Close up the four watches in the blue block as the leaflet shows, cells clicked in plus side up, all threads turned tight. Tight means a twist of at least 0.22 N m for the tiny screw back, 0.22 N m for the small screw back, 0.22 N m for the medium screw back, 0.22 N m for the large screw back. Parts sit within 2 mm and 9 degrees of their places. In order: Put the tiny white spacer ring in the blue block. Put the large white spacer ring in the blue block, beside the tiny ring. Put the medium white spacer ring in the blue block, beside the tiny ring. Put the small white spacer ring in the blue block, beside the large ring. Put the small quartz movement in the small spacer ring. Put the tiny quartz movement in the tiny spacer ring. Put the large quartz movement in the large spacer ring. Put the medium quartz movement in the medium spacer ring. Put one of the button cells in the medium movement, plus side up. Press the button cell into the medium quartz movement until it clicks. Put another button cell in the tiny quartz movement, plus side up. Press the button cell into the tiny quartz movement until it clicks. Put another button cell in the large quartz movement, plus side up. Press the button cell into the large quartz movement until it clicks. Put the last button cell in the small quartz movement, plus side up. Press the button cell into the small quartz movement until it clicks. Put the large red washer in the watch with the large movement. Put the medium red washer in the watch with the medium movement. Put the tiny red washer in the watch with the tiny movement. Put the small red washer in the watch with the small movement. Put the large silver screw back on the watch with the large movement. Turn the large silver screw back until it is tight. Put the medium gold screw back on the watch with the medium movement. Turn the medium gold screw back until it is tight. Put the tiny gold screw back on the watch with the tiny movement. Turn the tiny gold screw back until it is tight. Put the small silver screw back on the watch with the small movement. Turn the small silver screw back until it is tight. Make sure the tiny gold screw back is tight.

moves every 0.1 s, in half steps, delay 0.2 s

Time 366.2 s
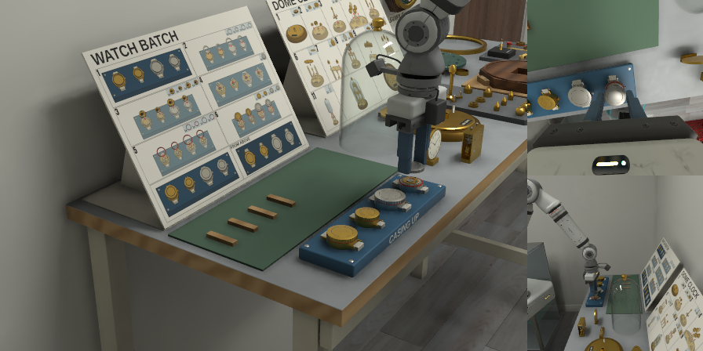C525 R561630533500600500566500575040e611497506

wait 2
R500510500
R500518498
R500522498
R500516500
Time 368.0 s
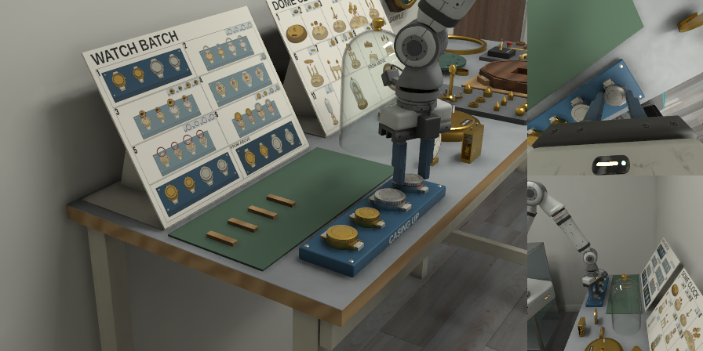C525 R561636532500600500594500533040e607500508

R500502500500616498500
R500502500500618498500
R500502502500618498500
R500502502500616498500
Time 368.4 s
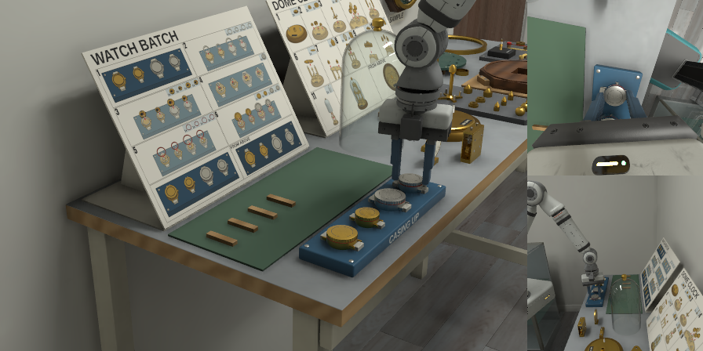C525 R561636532500600500588500453040e607500508

R502502502500616500500
R502502502500616500500
R502502502500618498500
R502502500500618498500
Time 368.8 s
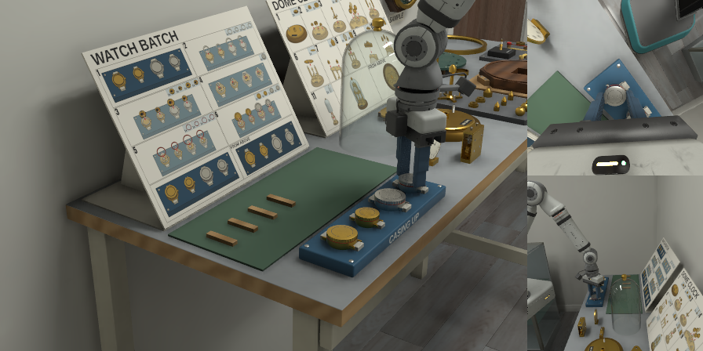C525 R561636533500600500525500403040e607500508

R502502500500616498500
R502502500502616500500
R502502500502616498500
R502502500500616498500
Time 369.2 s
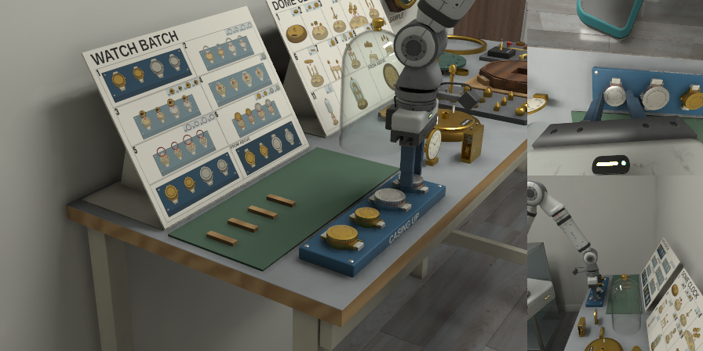C525 R561636533500600500454500411040e607500508

R502502500500616498500
R502502500500618498500
R502502500502618498500
R502502500500616498500
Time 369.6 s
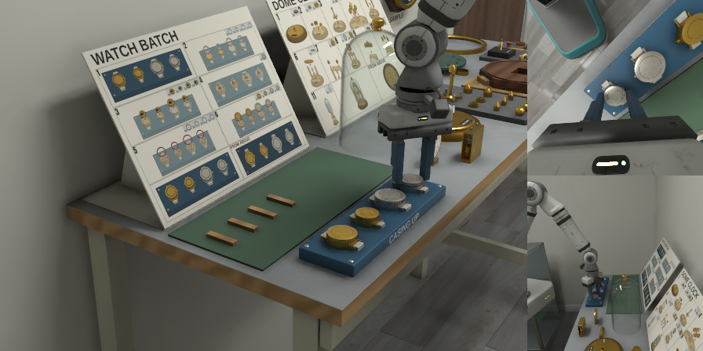C525 R561636533499600500401499483040e607500508

R502502500500616498500
R502502500500616498500
R502502500500616498500
R502502500500616498500
